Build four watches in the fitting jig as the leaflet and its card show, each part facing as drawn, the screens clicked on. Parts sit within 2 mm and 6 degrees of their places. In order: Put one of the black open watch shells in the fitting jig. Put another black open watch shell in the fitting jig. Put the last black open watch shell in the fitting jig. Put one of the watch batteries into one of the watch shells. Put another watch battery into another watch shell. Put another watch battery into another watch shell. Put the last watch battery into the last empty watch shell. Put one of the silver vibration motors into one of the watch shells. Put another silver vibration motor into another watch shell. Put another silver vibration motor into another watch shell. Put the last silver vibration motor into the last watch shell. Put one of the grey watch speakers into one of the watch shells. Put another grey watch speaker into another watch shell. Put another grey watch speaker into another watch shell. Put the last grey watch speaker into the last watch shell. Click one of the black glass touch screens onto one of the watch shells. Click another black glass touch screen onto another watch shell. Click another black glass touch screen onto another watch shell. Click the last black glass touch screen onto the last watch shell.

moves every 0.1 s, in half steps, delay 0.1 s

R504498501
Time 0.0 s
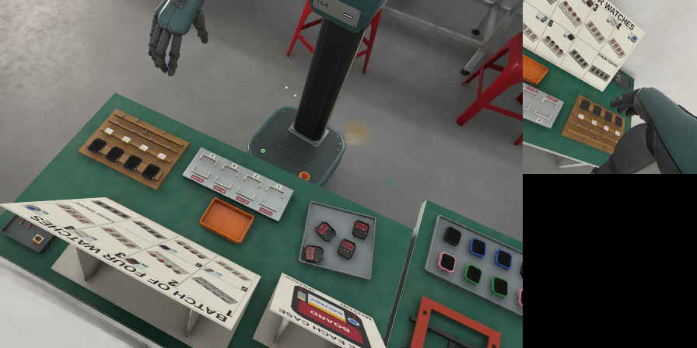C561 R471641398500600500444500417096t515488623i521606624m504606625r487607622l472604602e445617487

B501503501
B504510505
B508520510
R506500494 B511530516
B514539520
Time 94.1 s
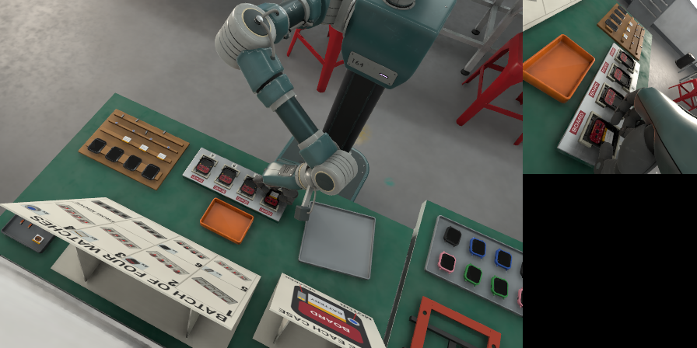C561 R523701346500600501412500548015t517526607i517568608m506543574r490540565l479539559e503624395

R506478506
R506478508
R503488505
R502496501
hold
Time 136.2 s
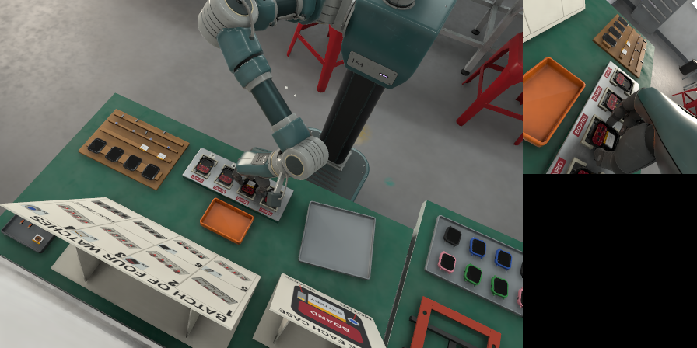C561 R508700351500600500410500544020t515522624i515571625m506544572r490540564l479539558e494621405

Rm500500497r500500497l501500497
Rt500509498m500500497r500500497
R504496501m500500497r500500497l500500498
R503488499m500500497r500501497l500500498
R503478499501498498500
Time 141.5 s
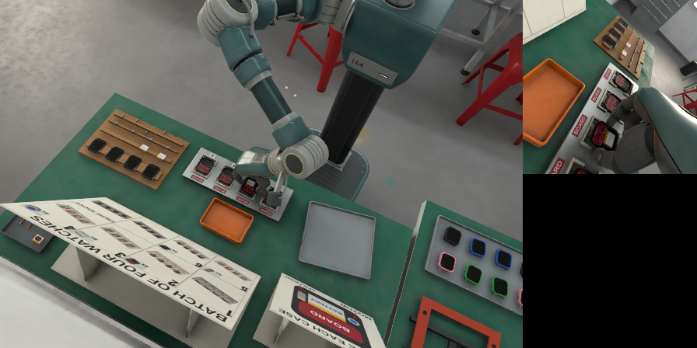C561 R508699351501600501410500544020t515523625i515571625m506545563r490542556l478542551e493621405

R504506501
R502508501
R502498501
hold
hold
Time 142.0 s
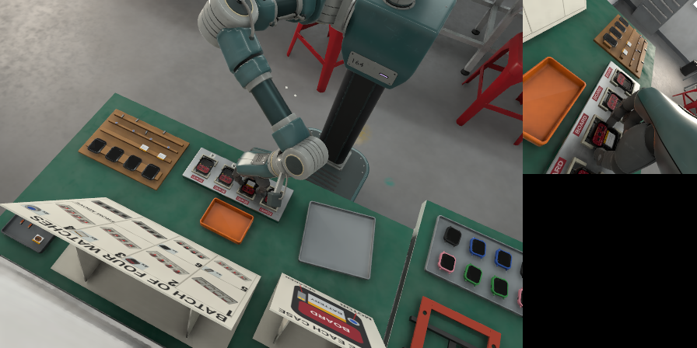C561 R508700351500600500410500544020t515523625i515571625m506545563r490542556l478542551e494621405

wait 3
Rt501507499i501494499r500501500
Rt500502500i500498500r500501500
Rt500499500i500501500r500499500
Rt500499500i500501500r500499500
Rt500498500i500502500
Rt500498500i500502500
Rt500495500i500504500m500500502r500500501l500499501
Rm500499506r500499502l501497503
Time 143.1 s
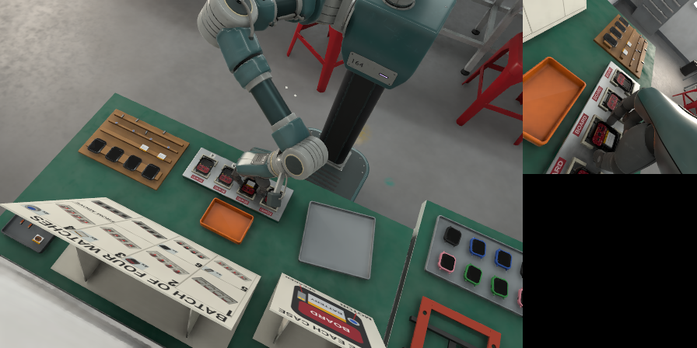C561 R508700351501600501410500544025t515520625i515574625m506545563r490542556l478542551e493621405

Rt500497500m500498507r500499506l500499504
Rm500499507r500499504l500499503
Rm500500505l501499506
R502494501r500500502l501499504
R502486501m500501502l501500504
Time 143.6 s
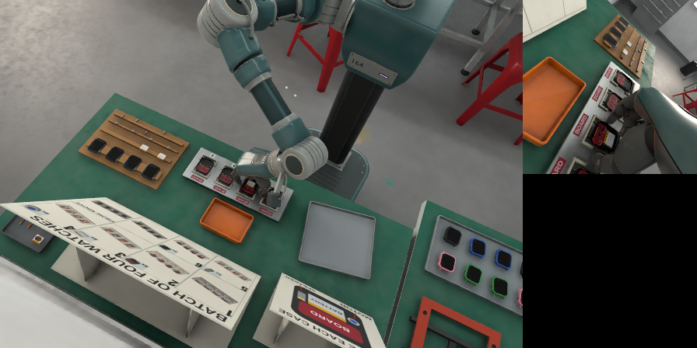C561 R508700351501600501410500544029t515516625i515577625m506543573r490541561l479539557e493621405

R504476501t500501500r500500502
R504472501r500500502
R502482501r500500502
R502494501r500500502
hold
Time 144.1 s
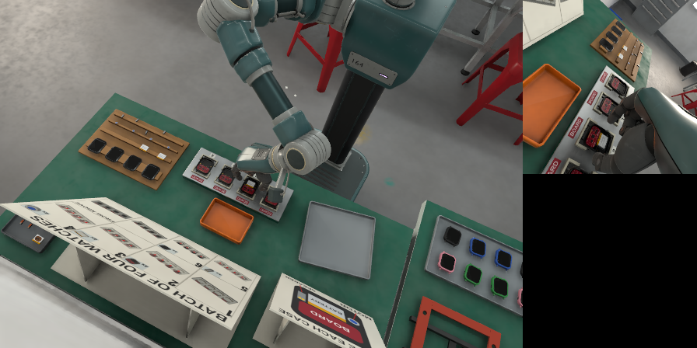C561 R508695351501600500410500544029t515517625i515577625m506544574r490541565l479539560e493619406

hold
Rt500499500i500502500
Rt500493501i499509501
Rt500483501i500519501
Rt500476499i500523499
Rt501479497i501518497
Rt500488497
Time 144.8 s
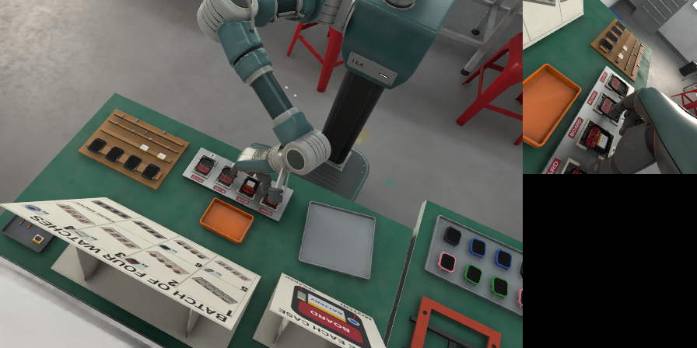C561 R508695351501600500410500544055t515500626i515596626m506544574r490541565l479539560e493619406

hold
hold
hold
hold
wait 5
R487496508498502499500t500506502i499494502
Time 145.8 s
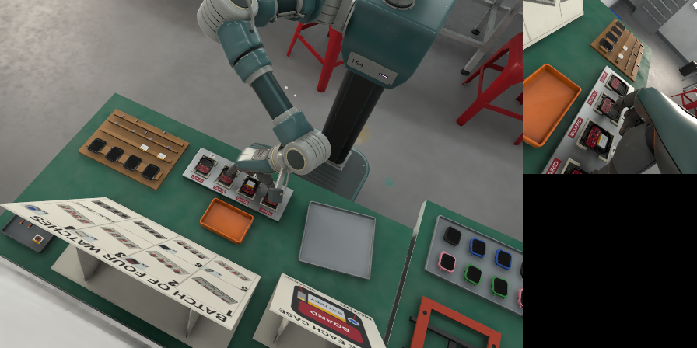C561 R509695351501600501410500544072t515488623i515605624m506544574r490541565l479539560e493619406

R468494515t500513502i499488502
R444494525t501515500i500485500
R430494531t500511497i500489497
R417496537501502503500t500508492i500491490
R412498540t500511485i501490483
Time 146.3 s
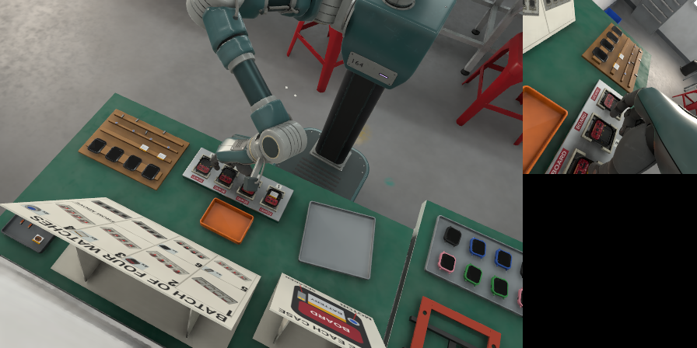C561 R495694357501600500410501544046t515505623i515588623m506544574r490541565l479539560e487618414

R410498539t501510486i502490486
R410498541t501511490i501490492e470502562
R410498541499502502500t501510496i500493499e475502559
R410498541t500503498i500497499m500500499l500500499e478506556
R410500539t500500499i500498500m500499500l500499500e479510554
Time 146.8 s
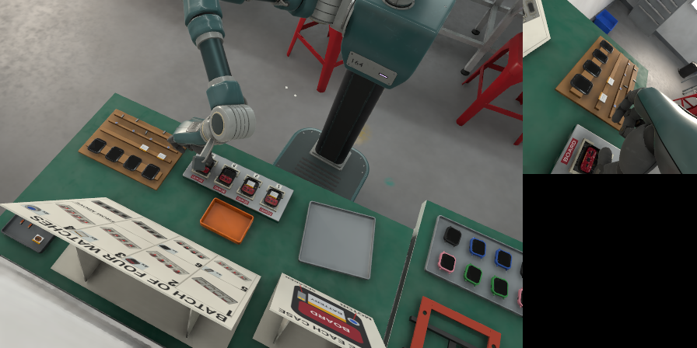C561 R470694367501600500411500546022t516521607i517572608m506544574r490541565l479539560e479619431

R410502539t500501500i500497500l500499500e483510549
R420508536499502502500m500500501l500500501e484518545
R432514531t500503500i500498500l500501500e482536536
R446522525t500501499i500498499
R459526519t501503499i501496499m500500497r500500498l500501498
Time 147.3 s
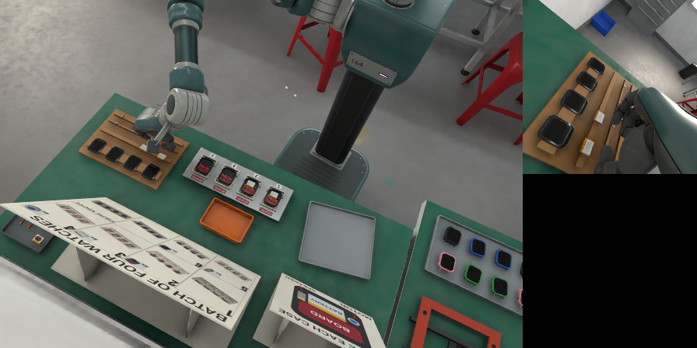C561 R448696377501600500412500547018t516523606i517569608m506544575r490541566l479539560e473624444

R473522513499502502500t500499500i500499500m500500499r500500501l501500500
R484518510t500502500i500498500r500499500l501500500
R494510506t500501501i499502501m500500502r500500501
Ri500502500
hold
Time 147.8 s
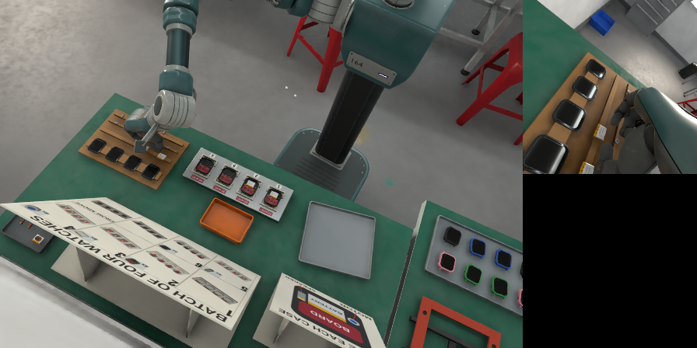C561 R442702379500600500412500547015t517525606i517567608m506543574r490540566l479539559e472627446

hold
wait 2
R497504495
R494510494
R494512494
R497510497e497518497
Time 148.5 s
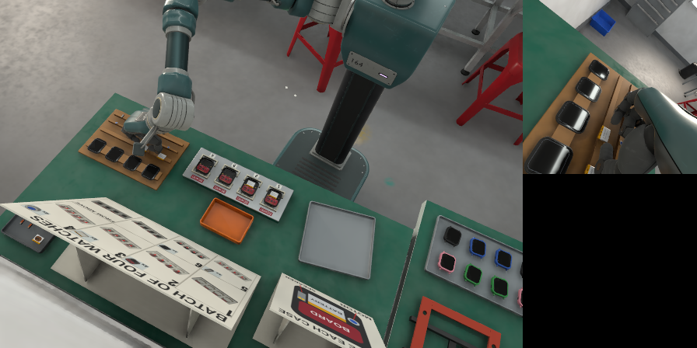C561 R440703378500600500412500547016t517525607i517569607m506544575r490541566l479539559e472628445

R498508499e496522501
R502506501e497518503
R502502501
hold
hold
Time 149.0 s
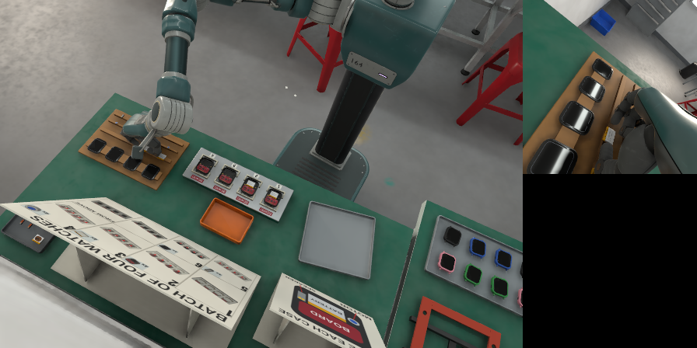C561 R440705378500600500412500547016t517525607i517569607m506544575r490541566l479539559e472632445

Rt501503499i500498500
Rt500505499i500495500
Rt500505500
Rt500503500i500495500
Ri500496500
Rt500501500
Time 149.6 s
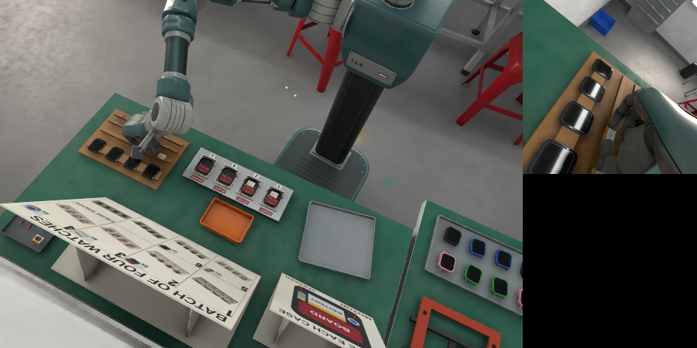C561 R440705378500600500412500547008t517531606i518563608m506544575r490541566l479539559e472632445

Rt500502500i500498500
Rt500500499m500500499
Rt501502498i501496498m500500497r500500498l500500499
Rt501504498i501494497r500500497l500500497
Rt501505498m500500497
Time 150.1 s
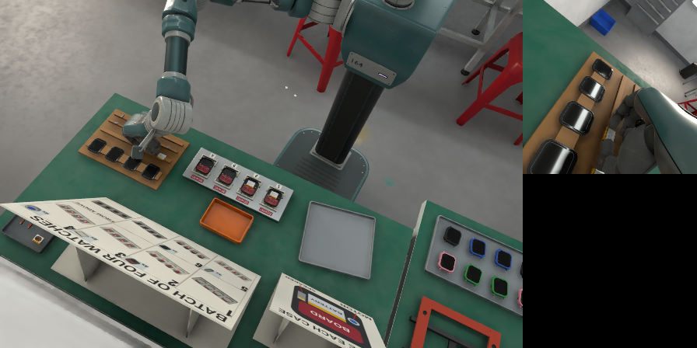C561 R440705378500600500412500547007t518531606i518562608m506544573r490541565l479539559e472632445

Rt500506497i501493497m500500497r500500497l500500497
Rm500500497r500500497
Rm500500497l501501498
Rm500500497r500500497l501501498
R504496499
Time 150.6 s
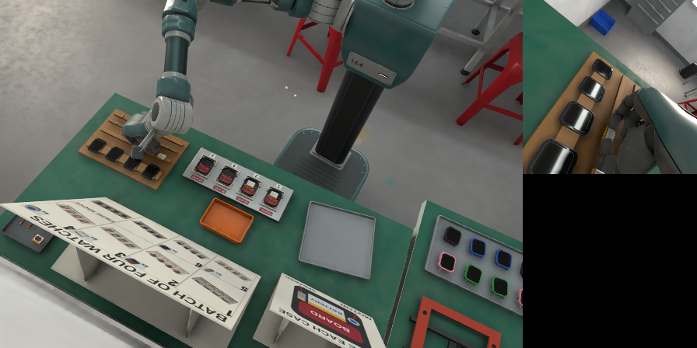C561 R440705378500600500412500547007t518531606i518562608m507544568r490540560l479540555e472632445

R513484498500498500500m500500497r500501497l500500498
R528472492
R553470485
R575476475m500501498r499501499l500501499
R586486472
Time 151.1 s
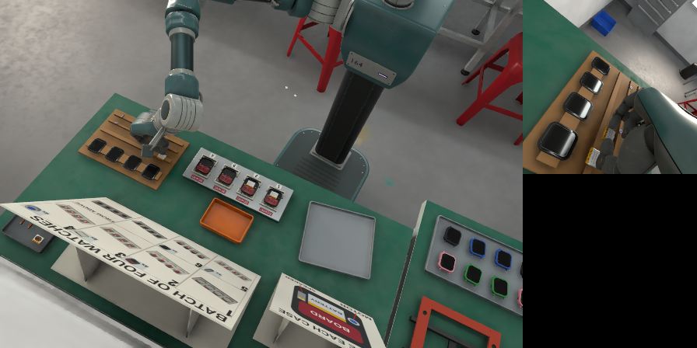C561 R448700375500600500411500546007t518531606i518562608m507544564r491541557l479540552e472630444

R591494472500498500500
R588498473r500501499l500501499
R583500476
R576500478
R570498478501498498500e514494460
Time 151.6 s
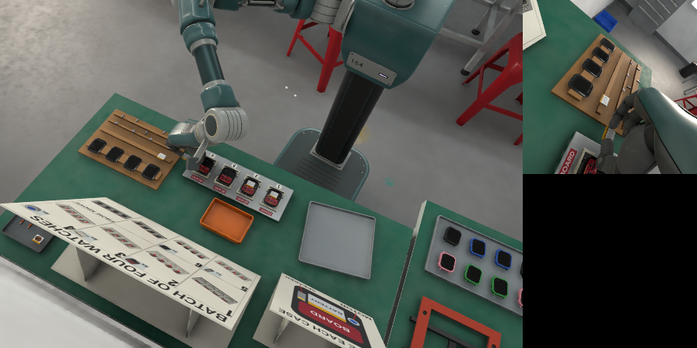C561 R470699368499600500411500546007t518531606i518562608m507545563r490542556l478542551e475628434

R565498480e516492461
R560500481
R553502483
R548502488500498500500
R541504490
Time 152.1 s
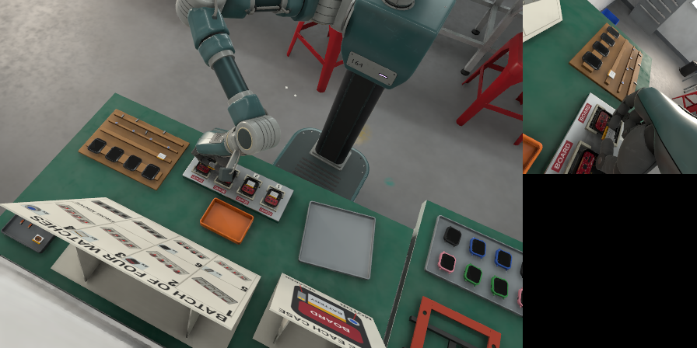C561 R486699363500600500411500545007t518531606i518562608m507545563r490543556l478542551e479627424

R536506490
R530506491
R525506493501498498500
R518504495
R513502498
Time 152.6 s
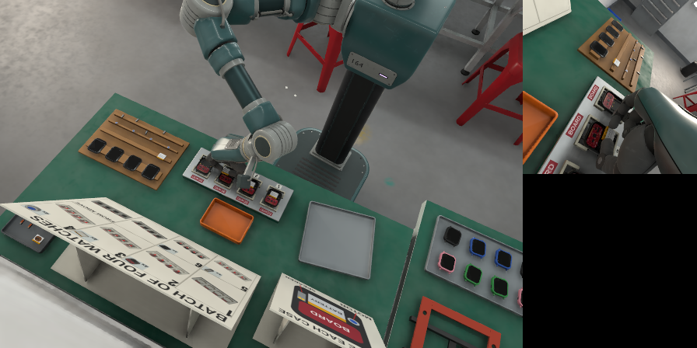C561 R494701361500600500410500543007t518531606i518562608m507545563r490543556l478542551e482628419

R507500498
hold
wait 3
R504502501
R504502501502498501500t499506498i502492496
R504502501
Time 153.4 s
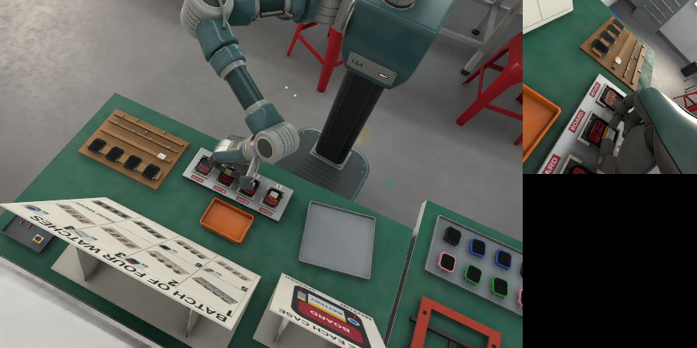C561 R495702360501600500410501543007t518531606i518562608m507545563r490543556l478542551e482628418

R502500501
hold
hold
hold
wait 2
R501498503497504501500
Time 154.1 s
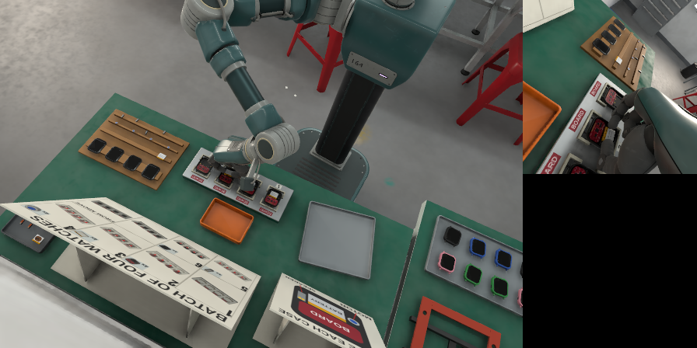C561 R495702360500600501410500543007t517531607i519561608m507545563r490543556l478542551e482628417

R501498503497508503500
R501498503497506501500
R502500501
hold
hold
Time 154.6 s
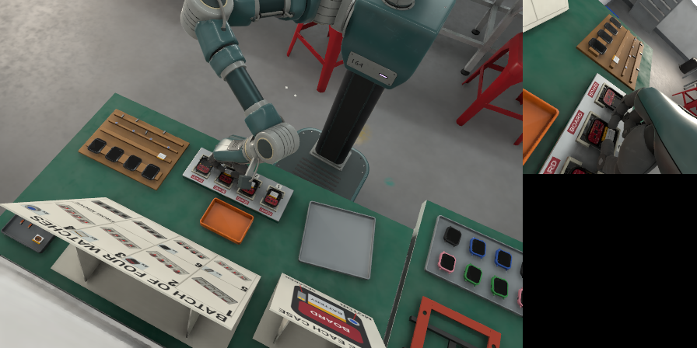C561 R495702361500600499411500546007t517531607i519561608m507545563r490543556l478542551e482628418

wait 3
Rt500503498i500497498
Rt500500499i500499500
Rt500499500i500501500
Rt500498500i500502500
Rt500497501i500503500
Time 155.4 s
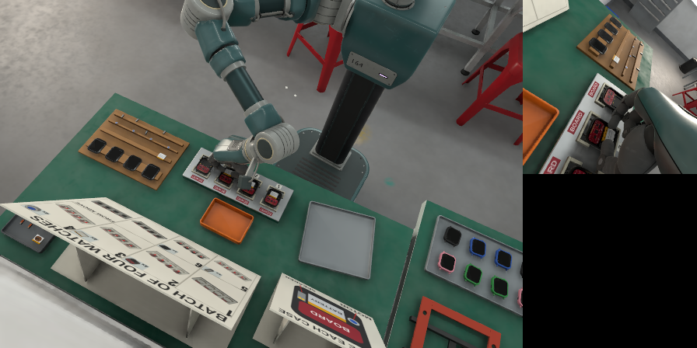C561 R495702361500600499411500546008t517530607i519561608m507545563r490543556l478542551e482628418

Rt500495500i499506500m500499505r500498503l500499501
Rm500500506r500498506l501498505
Rt500498499m500500506r500498506l500498503
Rt500500499m500500506r500500503l500498505
Rm500499505r500500502l500499504
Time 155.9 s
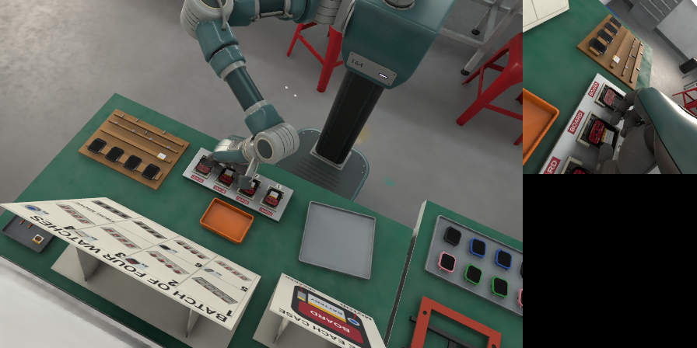C561 R495702361500600499411500546016t517525607i518568608m507544569r490540562l478540555e482628418

R502496501r500500502
R502492501r500500502e505486497
R503486503r500500502l501500502e506474500
R506476506r500500502e508470500
R506478508m500500501
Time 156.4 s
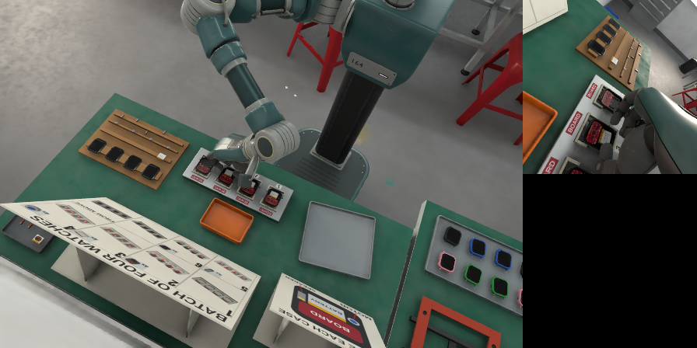C561 R495700361500600499411500546015t517525606i518568608m507543574r490540565l479539559e483625418

R505488506
hold
hold
R502492501
R502486501
hold
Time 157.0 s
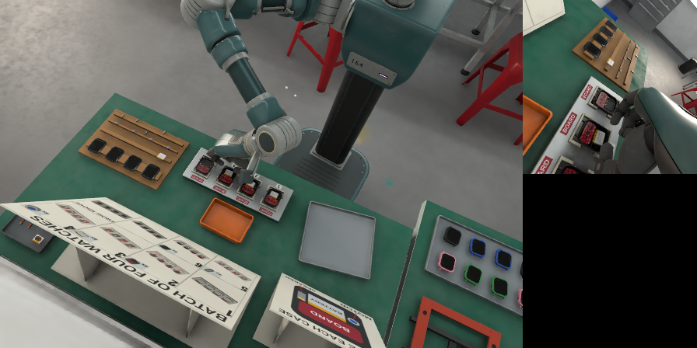C561 R495697362500600499411500546015t517525606i518568608m507543575r490540566l479539560e483622419

hold
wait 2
Ri499500500
Rt501498504i499504506
Rt501488514i497515515
Rt500475517i498529515
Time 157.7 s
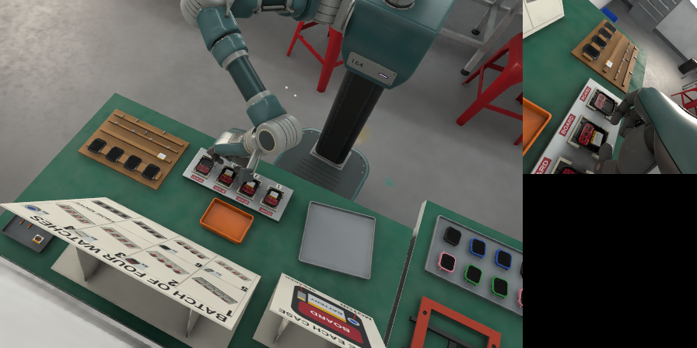C561 R495696362500600499411500546018t517524609i516571612m507543575r490540566l479539560e483622419

Rt500470512i499531508
Rt500475503
Rt498487499i501508499
Rt497494499
hold
R503498499t499507501i500497501
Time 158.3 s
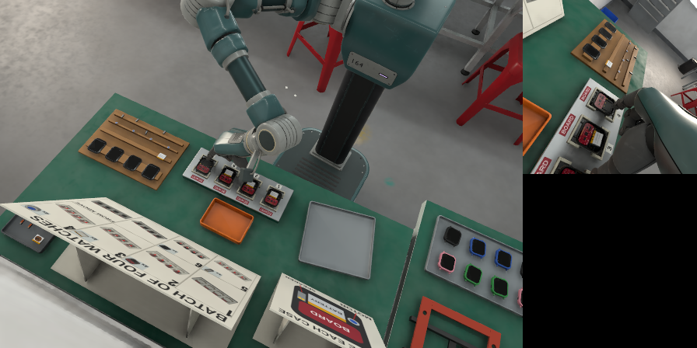C561 R495696362500600499411500546072t515488623i515606624m507543575r490540566l479539560e483622419

R500498487500498500500t500512502i500492502
R496498478502496501500t500512501i500489502
R497498484t500512500i500487501
Rt500510500i500489500
R502498501t500511499i500491499
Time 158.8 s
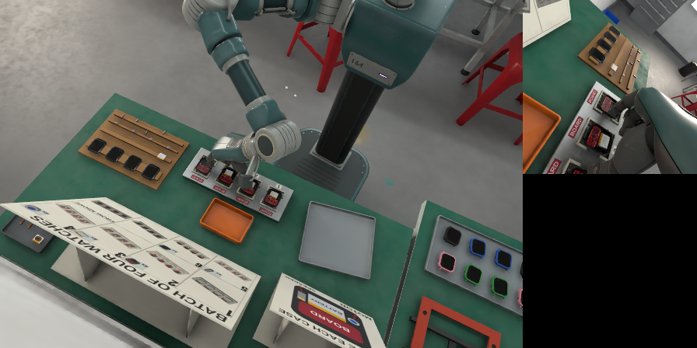C561 R494696358500600500410500544048t515504625i515591626m507543575r490540566l479539560e484622417

Rt500505500i500491500
Rt500504500i500496500
Rt500504500i500495500
Rt500502500i500498500m500500499l500500499
Rt500507499i500493499m500500497r500500498l500500498
